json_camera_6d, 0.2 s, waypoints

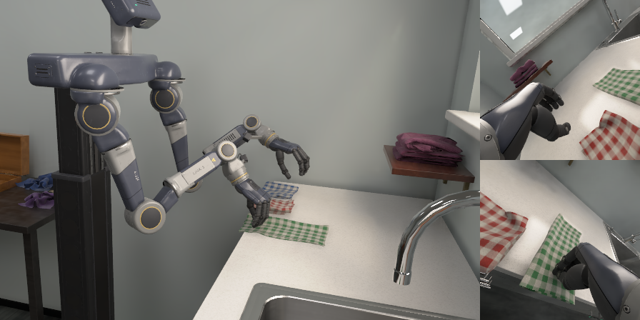R 53 190 1318, -4 97 26, 93 13 -35, 0, tips 13 49 121, 22 49 125, 2 48 124, -13 47 122, -27 49 109. L 190 47 1468, 30 95 0, -77 25 59, 38, tips 15 -20 124, 21 -73 125, 4 -73 125, -13 -74 121, -28 -76 109. Base. Camera 1442, 5 -97 -25
{"right": {"position": [0.053, 0.190, 1.318], "rotation": [0.369, -0.223, 0.902, 0.929, 0.132, -0.347], "gripper": 0.000, "thumb": [0.013, 0.049, 0.121], "index": [0.022, 0.049, 0.125], "middle": [0.002, 0.048, 0.124], "ring": [-0.013, 0.047, 0.122], "little": [-0.027, 0.049, 0.109]}, "left": {"position": [0.190, 0.047, 1.468], "rotation": [-0.565, 0.181, -0.805, -0.767, 0.246, 0.593], "gripper": 0.038, "thumb": [0.015, -0.020, 0.124], "index": [0.021, -0.073, 0.125], "middle": [0.004, -0.073, 0.125], "ring": [-0.013, -0.074, 0.121], "little": [-0.028, -0.076, 0.109]}, "base": [0.000, 0.000, 0.000]}

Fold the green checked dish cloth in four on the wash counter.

{"right": {"position": [0.048, 0.194, 1.316], "rotation": [0.352, -0.217, 0.910, 0.934, 0.138, -0.328], "gripper": 0.000, "thumb": [0.020, 0.077, 0.103], "index": [0.018, 0.029, 0.114], "middle": [0.005, 0.038, 0.119], "ring": [-0.013, 0.047, 0.122], "little": [-0.027, 0.049, 0.109]}, "left": {"position": [0.190, 0.047, 1.468], "rotation": [-0.565, 0.181, -0.805, -0.767, 0.245, 0.593], "gripper": 0.038, "thumb": [0.015, -0.020, 0.124], "index": [0.021, -0.073, 0.125], "middle": [0.004, -0.073, 0.125], "ring": [-0.013, -0.074, 0.121], "little": [-0.028, -0.076, 0.109]}, "base": [0.000, 0.000, 0.000]}
